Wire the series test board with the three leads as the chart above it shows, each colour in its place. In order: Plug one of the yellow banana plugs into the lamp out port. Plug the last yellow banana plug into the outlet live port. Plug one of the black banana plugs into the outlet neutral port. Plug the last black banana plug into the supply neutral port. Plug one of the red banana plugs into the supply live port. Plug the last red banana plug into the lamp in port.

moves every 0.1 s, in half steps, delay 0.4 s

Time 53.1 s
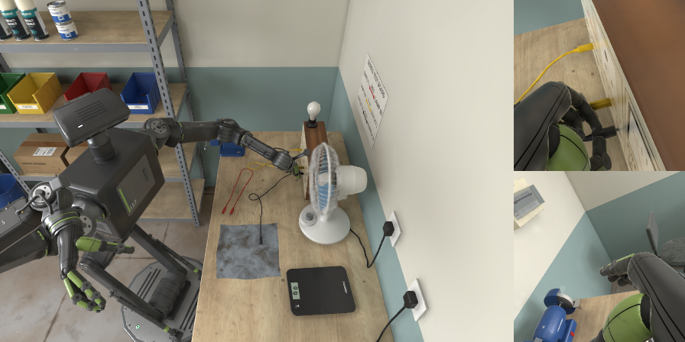C545 R423651328587546480480495402096t515488623i521606624m504606625r487607622l472604602e327655325 L541769510543590494506491401000t516464606i518443608m507455563r490457556l478458551e461719530

L503498500
L497500503
L493500502
L493500502
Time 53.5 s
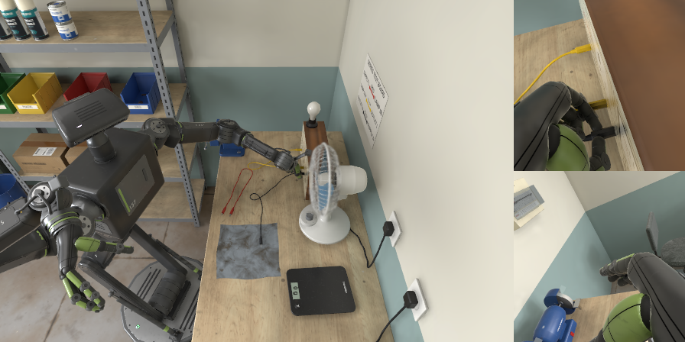C545 R423651328587546480480495402096t515488623i521606624m504606625r487607622l472604602e327655325 L543769510543590495507491401000t516464606i518443608m507455563r490457556l478458551e462719529

hold
hold
L497498500t502485491i503515490
L500498500t500497499i500503499
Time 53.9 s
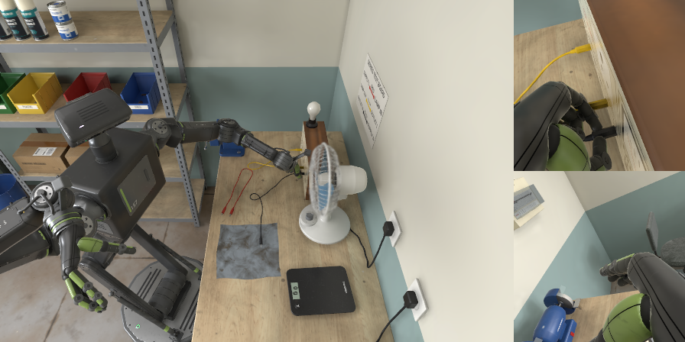C545 R424651328586546480480495402096t515488623i521606624m504606625r487607622l472604602e327655325 L542769510543590494506491401000t517464606i518444608m507455563r490457556l478458551e461719531

Lt500502500i500498500
L500496500t500501500i500499500
L497488500t500502500i500497500
L493476502t500501500i500499500
L480460501t500507501i499491499m500501503r500501502l500501502
L467450501501502498500t500505500i499493499m500501506r500503504l501502503
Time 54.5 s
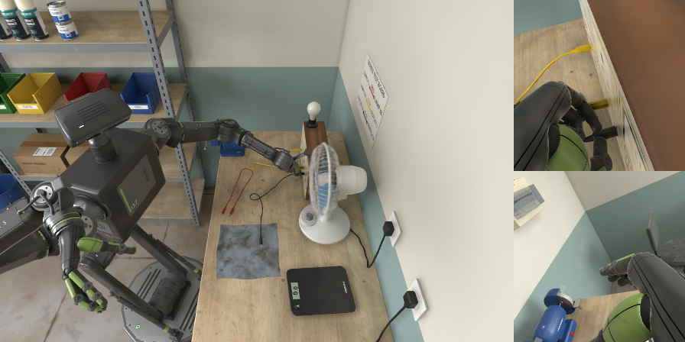C545 R424651328586546480480495402096t515488623i521606624m504606625r487607622l472604602e327655325 L542769510543590494506490401001t517465607i518443609m507455563r490457556l478458551e461719531

L457454495501508498500r500502507l501502506
L452464488501514498500m500500506r500500504l500501504
L451474474501522498500m500500506r500500502e480482533
L450480460503530500500r500500502l500500502
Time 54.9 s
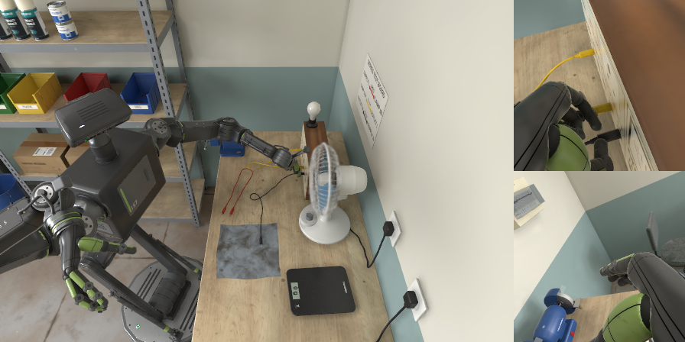C545 R425651328586546480480495402096t515488623i521606624m504606625r487607622l472604602e327655325 L540764510543590494506490401006t517468607i518440608m507455563r490457556l478458551e461717533

L454486450503536500500
L455492445501538498500r500500502
L460498442501538498500r500500502l501500501
L461502441501538498500
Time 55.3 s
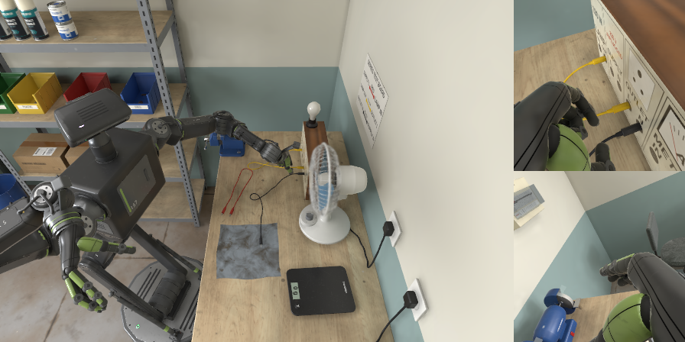C545 R424651328586546480480495402096t515488623i521606624m504606625r487607622l472604602e327655325 L531756507544589490495491400011t517472606i517434608m507456571r490459562l478460557e456714540

L466504439501538498500
L468506439501538498500l500500501
L468508436501538498500m500500501e501500498
L470510437500538497500
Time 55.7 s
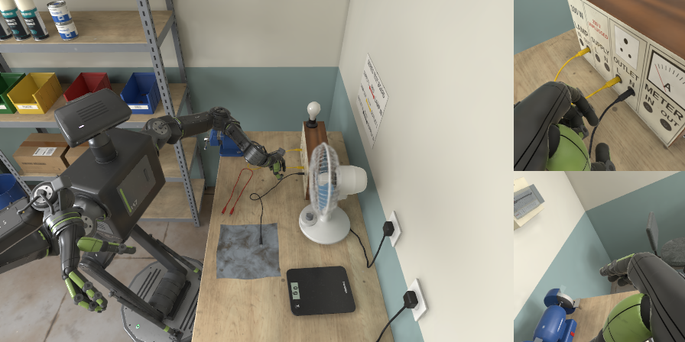C545 R424651328586546480480495402096t515488623i521606624m504606625r487607622l472604602e327655325 L521755495540589480468493405012t517472606i517434608m507456574r490459565l478461558e453713544

L473512437500538497500
L473516437500538497500
L474516435500538497500
L475516437500538497500
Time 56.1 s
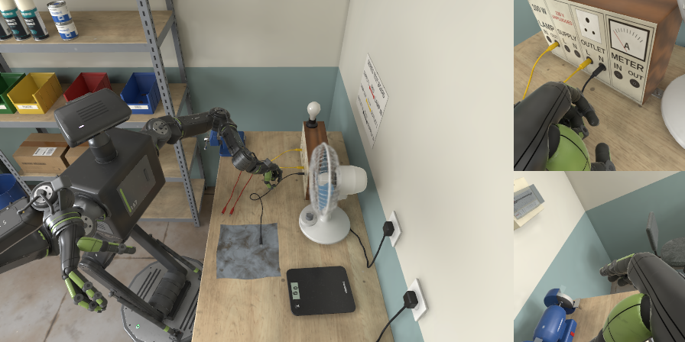C545 R424651328586546480480495402096t515488623i521606624m504606625r487607622l472604602e327655325 L513756479534589469440495420012t517472606i517434608m507456574r490459566l479461560e453713544

L475518437500540497500
L477520438500540497500
L478522436500538497500e510510485
L480526438500538497500
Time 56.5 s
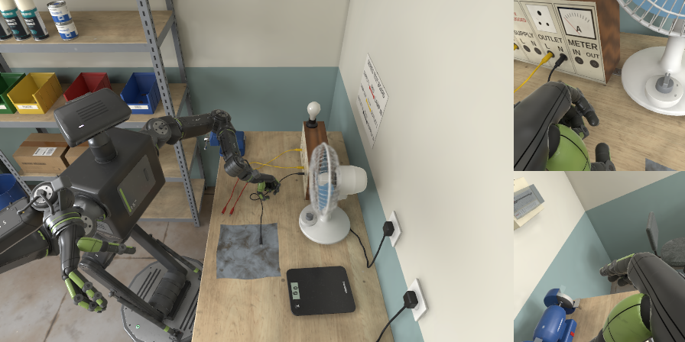C545 R424651328586546480480495402096t515488623i521606624m504606625r487607622l472604602e327655325 L507760466526588462422496438012t517472606i517434608m507456574r490459566l479461560e453716542

L483528440500536497500
L481534442498536499500
L486532451497536497500
L492530464498532496500
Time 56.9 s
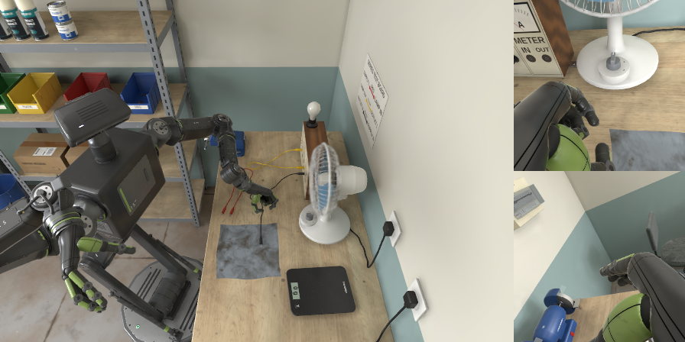C545 R424651328586546480480495402096t515488623i521606624m504606625r487607622l472604602e327655325 L502765452515588456407498464012t517472606i517434608m507456574r490459566l479461560e455719539

L494524476498524499500
L498518487498518499500
L500510497
hold
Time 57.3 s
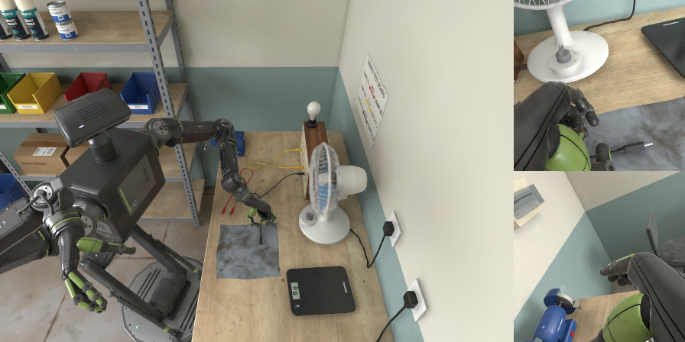C545 R424651328586546480480495402096t515488623i521606624m504606625r487607622l472604602e327655325 L498772439504588452400499491012t517472606i517434608m507456574r490459566l479461560e456723535

hold
L499498502500500500500
L498500499
L497512485500502500500
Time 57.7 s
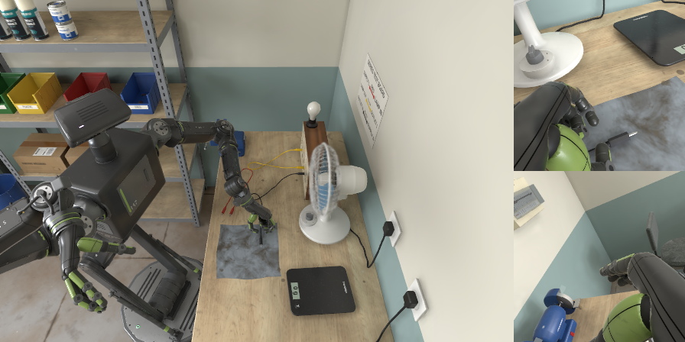C545 R424651328586546480480495402096t515488623i521606624m504606625r487607622l472604602e327655325 L497776435498587452400501504012t517472606i517434608m507456574r490459566l479461560e456724534

L495524472e512514474
L495526478502502501500e508514478
L501522493e501510490
L500516500
L497510503
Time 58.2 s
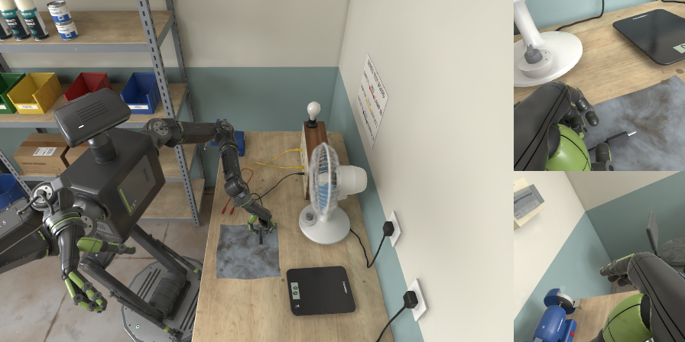C545 R424651328586546480480495402096t515488623i521606624m504606625r487607622l472604602e327655325 L496777434498587452400500505012t517472606i517434608m507456574r490459566l479461560e456725533

L497504503
hold
Lt500495500i500505500
hold
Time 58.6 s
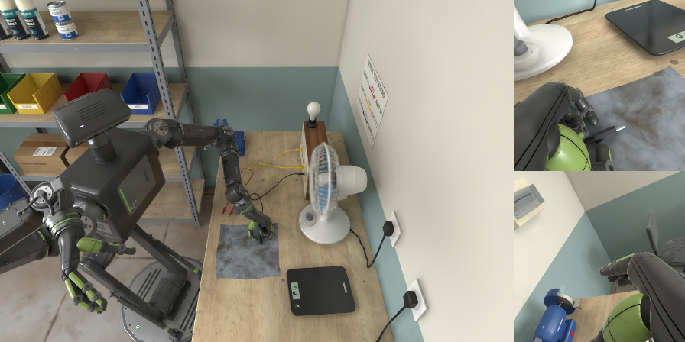C545 R424651328586546480480495402096t515488623i521606624m504606625r487607622l472604602e327655325 L496783431497588452400500506012t517472606i517434608m507456574r490459566l479461560e457727530

Li501505500
Li501505500
Li501505500
L500500500t499499500i500505500
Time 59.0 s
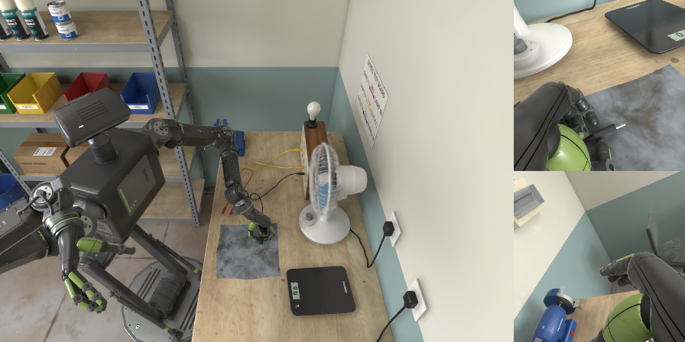C545 R424651328586546480480495402096t515488623i521606624m504606625r487607622l472604602e327655325 L496783431497588452400500506008t518470606i518436608m507456574r490459566l479461560e457728530

Lt500497500i500503500
Lt500498499i500503499m500500499l500500499
Lt500494497i501507496m500500497r500500497l500500498
Lt501491495i502510494l501500497
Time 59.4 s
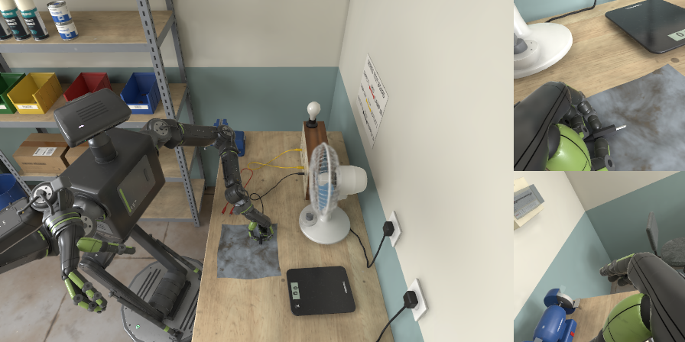C545 R424651328586546480480495402096t515488623i521606624m504606625r487607622l472604602e327655325 L496783431497588452400500506003t518467606i519442608m507456574r490459566l479461560e457728530

Li502509495m500500497r500500497
Lt501491496m500500497r500500497l501499498
Lm500500497l501500498
Li501509496m500500497r500500497l500500498
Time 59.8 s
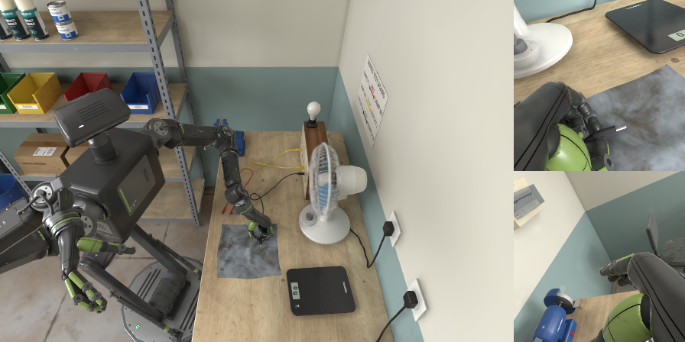C545 R424651328586546480480495402096t515488623i521606624m504606625r487607622l472604602e327655325 L496783431497588452400500506001t518466606i519444607m507456572r490459564l478461558e457728530

Lm500500497l500500498
Lm500500497r500499497l500500498
L499492502
L499484502t501491496m500500497r500499498l500499498
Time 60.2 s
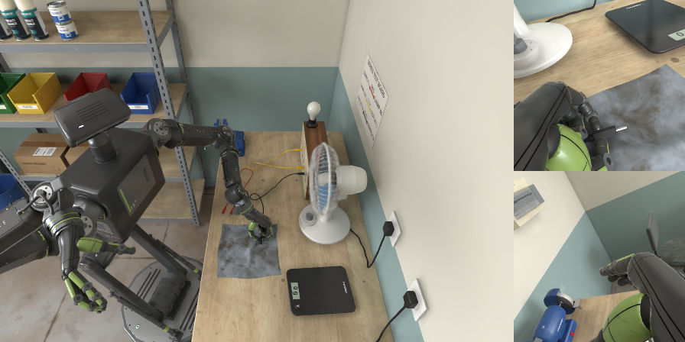C545 R424651328586546480480495402096t515488623i521606624m504606625r487607622l472604602e327655325 L496783431497588452400500506000t518465606i519444607m507456568r490459561l479460555e457728530

L499474502
L499466504m500499498r500499498
L500460513
L500460516l500499499
